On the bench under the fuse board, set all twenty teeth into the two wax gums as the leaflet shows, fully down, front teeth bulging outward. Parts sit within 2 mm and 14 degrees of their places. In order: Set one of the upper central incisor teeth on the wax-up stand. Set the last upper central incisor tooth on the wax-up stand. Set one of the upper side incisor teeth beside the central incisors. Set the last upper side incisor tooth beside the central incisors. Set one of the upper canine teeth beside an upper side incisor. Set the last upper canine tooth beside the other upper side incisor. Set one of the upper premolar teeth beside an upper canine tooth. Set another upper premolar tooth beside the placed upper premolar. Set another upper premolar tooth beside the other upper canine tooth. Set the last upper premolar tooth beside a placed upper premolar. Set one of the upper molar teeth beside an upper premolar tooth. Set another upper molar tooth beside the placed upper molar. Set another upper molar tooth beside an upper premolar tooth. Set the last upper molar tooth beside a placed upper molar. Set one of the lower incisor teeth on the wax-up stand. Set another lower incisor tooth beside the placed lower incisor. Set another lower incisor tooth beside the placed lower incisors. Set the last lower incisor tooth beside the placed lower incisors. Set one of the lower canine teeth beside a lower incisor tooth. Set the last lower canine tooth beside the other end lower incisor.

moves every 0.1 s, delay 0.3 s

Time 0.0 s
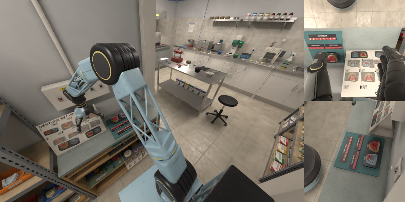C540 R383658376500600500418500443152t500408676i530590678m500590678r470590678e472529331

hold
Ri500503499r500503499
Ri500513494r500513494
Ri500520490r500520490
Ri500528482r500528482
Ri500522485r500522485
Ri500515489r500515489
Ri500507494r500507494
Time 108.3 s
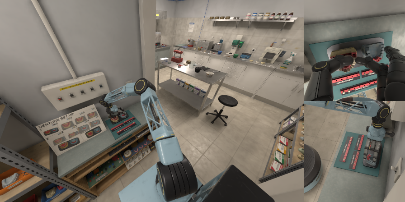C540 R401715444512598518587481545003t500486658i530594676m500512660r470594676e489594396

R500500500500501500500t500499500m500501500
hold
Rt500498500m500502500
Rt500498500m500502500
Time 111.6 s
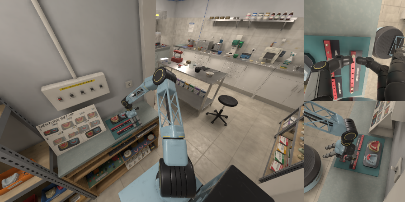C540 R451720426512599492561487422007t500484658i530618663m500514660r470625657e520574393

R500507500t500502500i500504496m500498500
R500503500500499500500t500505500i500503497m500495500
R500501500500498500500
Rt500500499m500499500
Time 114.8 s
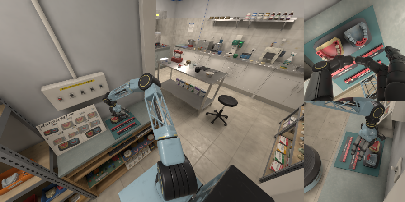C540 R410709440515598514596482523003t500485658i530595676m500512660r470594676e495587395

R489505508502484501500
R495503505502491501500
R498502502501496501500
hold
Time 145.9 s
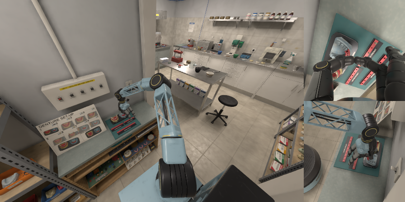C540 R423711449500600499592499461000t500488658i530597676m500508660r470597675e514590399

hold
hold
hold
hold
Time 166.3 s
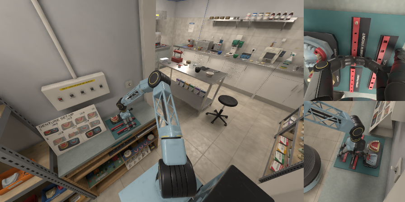C540 R428724432497600504563505423000t500488658i530617664m500509659r470617664e513581396

R500490500i500492505r500492505
R499486501500501501500r500492505
R496479505500508500500i500498501m500490494r500492505
R492475511500516500500t500507496i500496502m500490494r500492505
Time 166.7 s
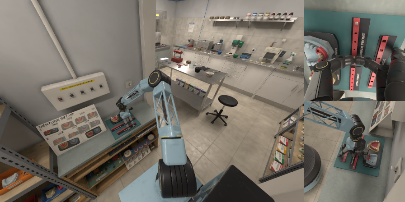C540 R428722432496600505563506423000t500488658i530609670m500509660r470608669e514579395

R483478521500523500500i500495503r500494503
R478486529500527500500
R479495529500525500500i500496502
R483500521501521500500r500498501
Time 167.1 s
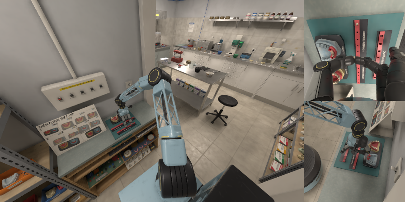C540 R424712437497600505545506411000t500489658i530604672m500509659r470599675e511575393

R490502513501515500500
R494501507501509500500i500498501r500497501
R498501503
R500501501500501500500
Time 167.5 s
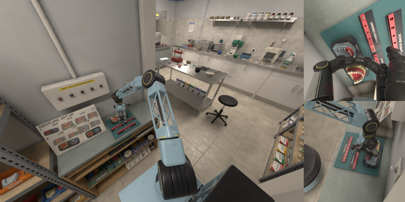C540 R417711447499600506515506401000t500489658i530599675m500509660r470597676e502579393

hold
R500500500
hold
hold
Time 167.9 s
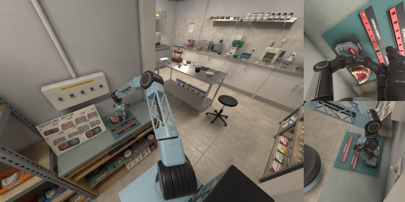C540 R417712448499600506511506401000t500489658i530598675m500509660r470594676e501580393

hold
R500504500
R500508499
R500508500
R500505500
R500503500
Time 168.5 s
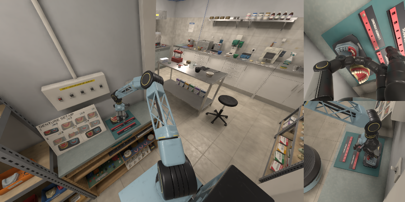C540 R417713448499600506511506401000t500489658i530598675m500509660r470594676e500581394

R500504500
R500503500
hold
hold
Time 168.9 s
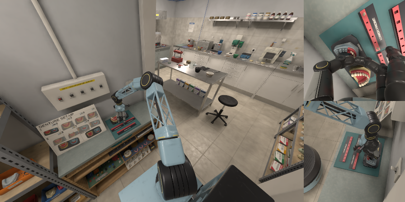C540 R417715448499600506511506401000t500489657i530598675m500509659r470594676e500582394

hold
hold
R500500500500499500500t500504498m500495497
Rt500499500m500499500
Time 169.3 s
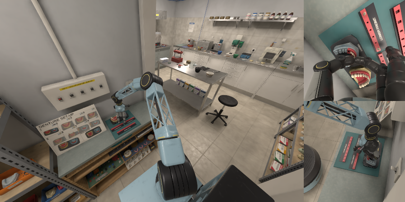C540 R417716448499600506511506401000t500489658i530598675m500509659r470594676e500582394

R500499499500499500500m500501500
hold
R501500500t500499500m500502500
R501499501t500498500
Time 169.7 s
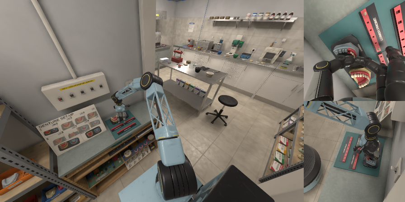C540 R417716448499600506512506401000t500488658i530598675m500509660r470594676e500582394

R500494500t500494500i500502499m500505500r500502499
R502489500500499500500t500497500i500509495m500502500r500510495
R512489499500495500500t500499500i500516491r500517491
R525492499499489500500i500516490r500517490
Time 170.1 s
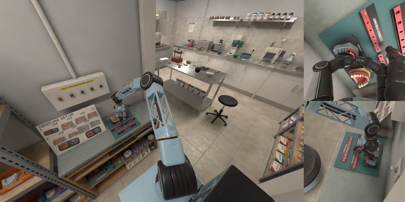C540 R417715448499600506513506401001t500486658i530598675m500511660r470594676e501582394

R537497499498485499500i500513491r500516489
R542501499498483499500i500509493r500514489
R543507499497482499500i500507494r500511492
R541511499497482500500i500506495
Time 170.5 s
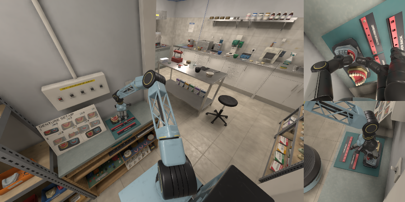C540 R424711447499600505524505403005t500484658i530614666m500513660r470611667e510578394

R533516500498483499500i500505496r500503498
R522517500498484499500r500501499
R510514500498488499500
R504510500499493499500
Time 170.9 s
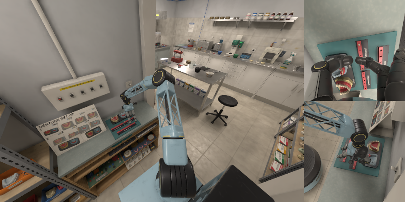C540 R442715447499600502549502413005t500484658i530621661m500513660r470624658e524580396

R501505500i500501499r500502498
R500502500500499500500
hold
hold
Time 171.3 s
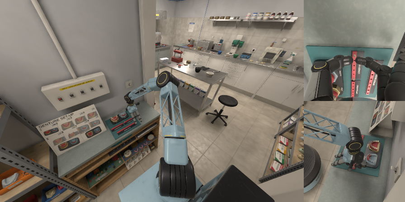C540 R446720447500600500562500421005t500484658i530624657m500513660r470622659e526584397

hold
hold
hold
R500506499
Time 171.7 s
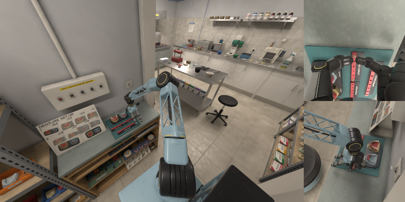C540 R446720447500600500562500422005t500484658i530625657m500513660r470622659e526584397

R500511498
R500511499
R499506500
R499503500
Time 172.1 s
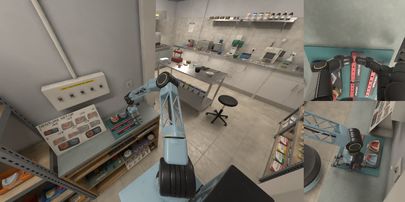C540 R446723446500600500562500422005t500484658i530625657m500513660r470622659e526585398

Rt500502500m500499500
R500501499500499500500t500505500m500495500
hold
R500500500500499500500t500501501m500499501
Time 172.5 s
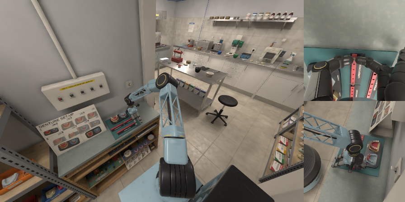C540 R446725447500600500562500422004t500485657i530625657m500512660r470622659e525586398

Rt500501499i500498502m500497498r500501498
Rt500503497i500494505m500493495r500498502
Rt500505496i500493506m500489493r500494505
Ri500493506m500490494r500493506
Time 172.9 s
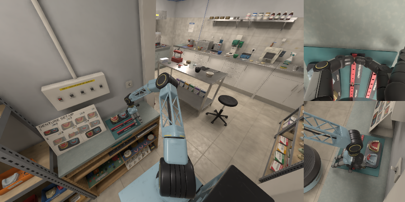C540 R446724447500600500563500423000t500487658i530625657m500511660r470622660e526586398

Rt500506497i500492506m500490495r500492506
Ri500492506r500493505
R500500500i500492506r500495503
Rt500506497i500492505m500490495
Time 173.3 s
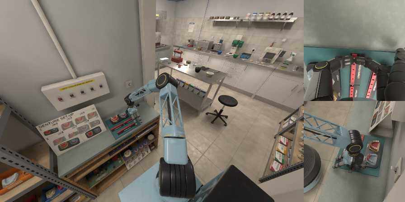C540 R446725447500600500563500422000t500488657i530617664m500509659r470613666e526586398

R500497500
R500493500
R500489500t500507496i500495502r500499500
R499486500501499500500i500494503
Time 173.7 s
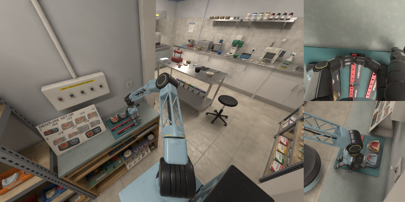C540 R446724446500600499563499423000t500488657i530606671m500509659r470608670e526586398

R493482500500491500500
R486479499500482500500i500494503
R475481500500476500500
R465484502500472500500
